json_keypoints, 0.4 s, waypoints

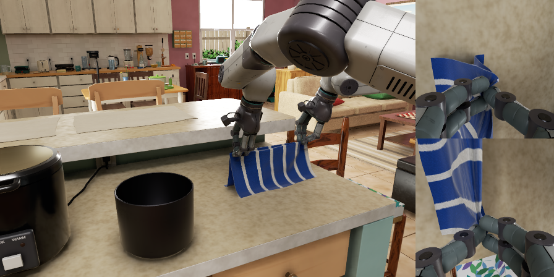R 742 86 1036, 38 14 -91, 92 -1 38, 0, tips 0 -8 146, 12 3 145, -12 4 148. L 733 334 1034, 36 4 -93, 93 0 36, 0, tips 0 7 146, 12 -4 147, -12 -4 147. Camera -46 779 1341, 87 -39 -29, -41 -91 -2
{"right": {"points": [696.8, 68.6, 1145.7, 732.9, 86.1, 1032.1, 751.4, 85.9, 1039.7], "thumb": [0.0, -7.5, 146.4], "index": [11.5, 3.0, 145.5], "middle": [-11.5, 4.0, 147.5]}, "left": {"points": [689.4, 329.4, 1146.1, 742.2, 334.2, 1037.9, 723.6, 334.2, 1030.7], "thumb": [0.0, 7.5, 145.9], "index": [11.5, -3.7, 146.9], "middle": [-11.5, -4.0, 146.5]}}

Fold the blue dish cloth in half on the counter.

{"right": {"points": [748.0, 56.9, 1166.8, 806.8, 84.0, 1065.2, 823.3, 82.5, 1076.4], "thumb": [0.0, 8.1, 138.8], "index": [11.5, -3.9, 142.3], "middle": [-11.5, -9.4, 141.5]}, "left": {"points": [746.2, 323.5, 1166.7, 821.6, 329.8, 1073.1, 804.8, 330.3, 1061.7], "thumb": [0.0, -7.1, 139.3], "index": [11.5, 7.2, 141.8], "middle": [-11.5, 6.4, 142.0]}}
